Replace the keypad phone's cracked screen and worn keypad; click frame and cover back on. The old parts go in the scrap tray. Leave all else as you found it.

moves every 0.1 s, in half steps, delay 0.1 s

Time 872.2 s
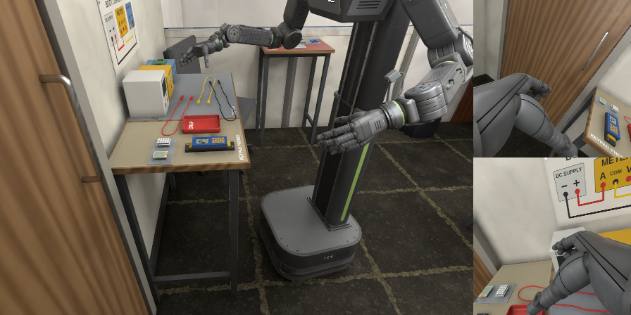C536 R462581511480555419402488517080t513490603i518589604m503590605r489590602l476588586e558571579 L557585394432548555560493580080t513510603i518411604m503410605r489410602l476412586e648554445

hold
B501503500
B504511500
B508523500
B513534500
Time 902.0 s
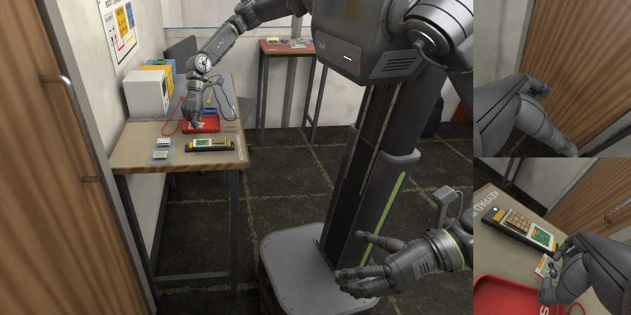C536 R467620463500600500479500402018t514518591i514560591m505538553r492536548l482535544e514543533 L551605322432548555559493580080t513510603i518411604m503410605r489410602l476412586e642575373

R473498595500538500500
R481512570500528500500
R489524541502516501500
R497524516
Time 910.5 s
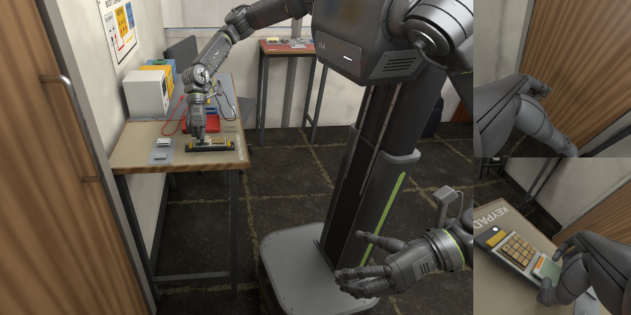C536 R474624443500600500508500400018t514518591i515559592m505538553r491535547l482535543e505549522 L551605322432548555559493580080t513510603i518411604m503410605r489410602l476412586e642575373

hold
R498504499500500494500
R497508497499502489500
R497510497
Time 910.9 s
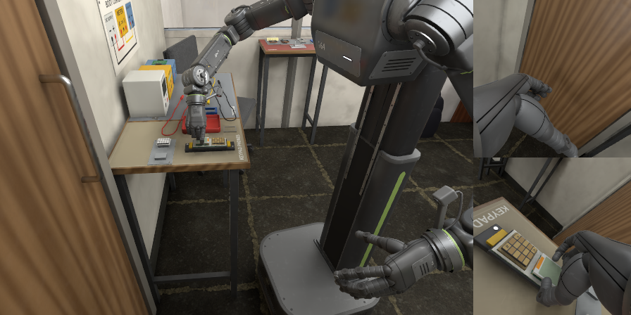C536 R474625442502600500508500400018t514518591i515559592m505538553r491535547l482535543e505550521 L551605322432548555559493580080t513510603i518411604m503410605r489410602l476412586e642575373

R498508499
R502504501
R505502504
R506502505
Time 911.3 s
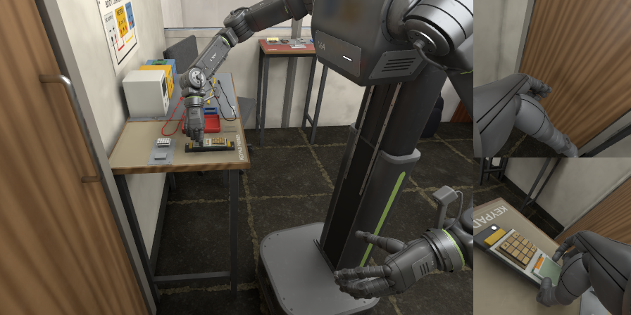C536 R473626442505600500507499400018t514518591i515559592m505538553r491535547l482535543e504551520 L551605322432548555559493580080t513510603i518411604m503410605r489410602l476412586e642575373

R505502507
R505500507
hold
R502502501
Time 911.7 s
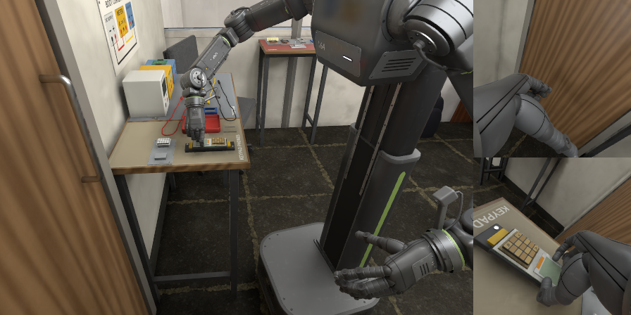C536 R474626443505600500507499400018t514518591i514560592m505538553r491535547l482535543e505551521 L551606322432548555559493580080t513510603i518411604m503410605r489410602l476412586e642575373

R498502499
hold
R498500499
hold
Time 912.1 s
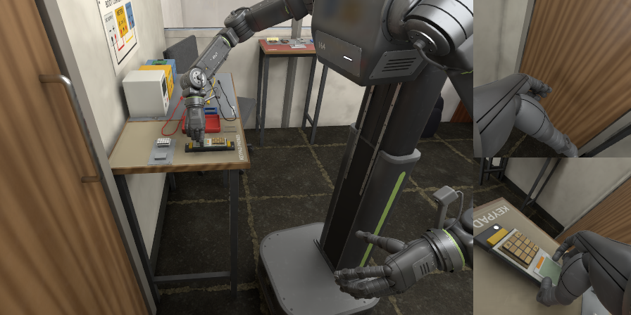C536 R474626443505600500507499400018t514518591i514559592m505538553r491535547l482535543e505551521 L551605322432548555559493580080t513510603i518411604m503410605r489410602l476412586e642575373

hold
Rt500504499i500495498
Rt500501500i500499500
Rt500499500i500501500
Rt500498500i500502500
Rt500497500i500503500
